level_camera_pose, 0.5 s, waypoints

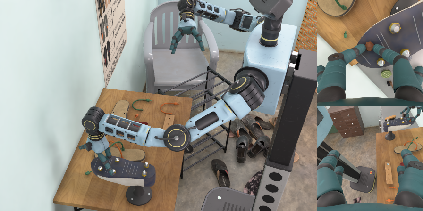R 127 923 1420, -1 51 -86, -97 19 13, 112, tips 19 -66 131, 19 66 131, -19 66 131, -19 -66 131. L -227 1156 982, 0 100 0, 73 0 -68, 12, tips 18 12 132, 19 -16 132, -19 -94 113, -19 94 113. Base. Camera 1341, 0 66 75, 100 0 0
R532731605499551414403519513112t500500500i500500500m500500500r500500500 L443789495500600500573500432012t500500500i500500500m500500500r500500500 B500500500

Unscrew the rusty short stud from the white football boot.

L443790496500600500573500431025t500508497i500495500
